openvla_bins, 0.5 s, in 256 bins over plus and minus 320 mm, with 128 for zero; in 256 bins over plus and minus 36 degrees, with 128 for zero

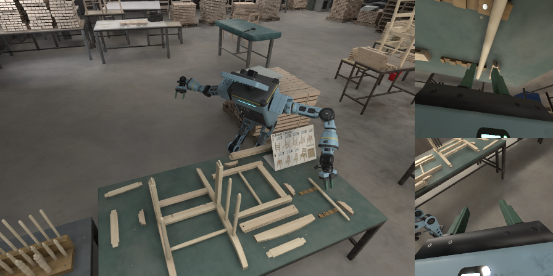R -285 -416 2341, -14 91 -38, -99 -10 12, 68. L 847 346 1598, 16 97 18, 94 -21 28, 35. Base. Camera 1917, 1 -79 -61

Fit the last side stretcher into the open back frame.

128 128 128 128 128 128 157 128 134 131 128 128 128 81 128 128 128
